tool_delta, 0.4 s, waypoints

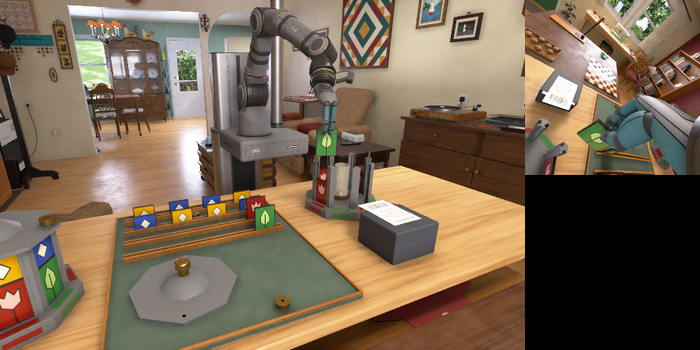R 159 139 760, -1 100 -2, -9 -2 -100, 1, tips 13 31 104, 19 44 105, 4 45 105. Base. Camera 381, -1 32 95, 100 2 0

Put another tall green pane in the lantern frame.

R551483512499499511499t502511496i499493497m500496498 B500500500
